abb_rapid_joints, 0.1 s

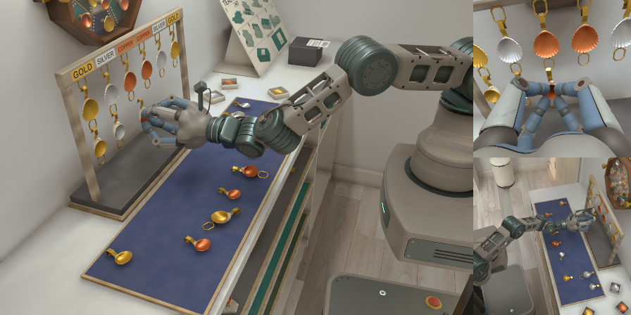R joints 105 -133 74 61 44 -35 172, 720 -16 147, 99 -12 0, -7 -60 -80, 18, tips 0 -19 155, 19 0 155, 0 17 154, -19 0 155. Torso joints 511. Base. Camera 287 772 631, 22 -79 -57, -97 -26 -2
MoveAbsJ [105.1,-132.9,73.8,61.1,44.0,-35.4,172.2], vmax, fine, tool0;
g_MoveTo 17.6;
Set_thumb [0.0,-19.2,154.9];
Set_index [18.6,0.0,155.1];
Set_middle [0.0,17.4,154.4];
Set_ring [-18.9,0.0,155.3];
Set_torso [511.1];
Set_base [0.0,0.0,0.0];

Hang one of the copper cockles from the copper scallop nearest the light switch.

MoveAbsJ [105.1,-132.8,73.9,61.1,44.0,-35.4,172.2], vmax, fine, tool0;
g_MoveTo 17.4;
Set_thumb [0.0,-20.0,155.7];
Set_index [15.5,0.0,154.1];
Set_middle [0.0,16.5,154.4];
Set_ring [-15.9,0.0,154.2];
